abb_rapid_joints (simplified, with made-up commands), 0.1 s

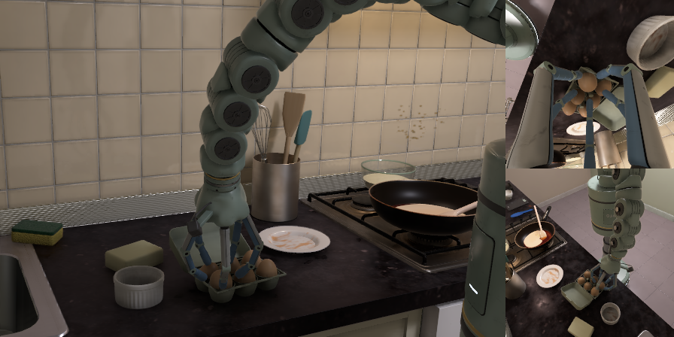R joints 23 23 -20 18 -9 13 93, 551 -126 60, 6 -33 -94, 31 -89 33, 54, tips 0 -34 192, 31 -10 191, 20 27 191, -19 27 192, -32 -10 192. Torso joints 364. Camera 350 929 541, 13 -96 -26, -99 -15 4
MoveAbsJ [23.2,22.6,-19.9,17.9,-9.1,12.6,93.0], v10, fine, tool0;
g_MoveTo 54.3;
Set_thumb [0.0,-33.6,191.6];
Set_index [31.0,-10.1,191.4];
Set_middle [19.6,27.0,191.2];
Set_ring [-19.4,26.7,191.8];
Set_little [-31.6,-10.3,191.6];
Set_torso [364.0];

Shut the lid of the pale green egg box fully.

MoveAbsJ [22.2,21.8,-18.8,18.1,-7.8,12.9,90.2], v100, fine, tool0;
g_MoveTo 54.4;
Set_thumb [0.0,-33.4,191.5];
Set_index [31.3,-9.6,191.3];
Set_middle [19.7,27.1,191.1];
Set_ring [-18.8,26.7,192.0];
Set_little [-31.7,-10.3,191.6];
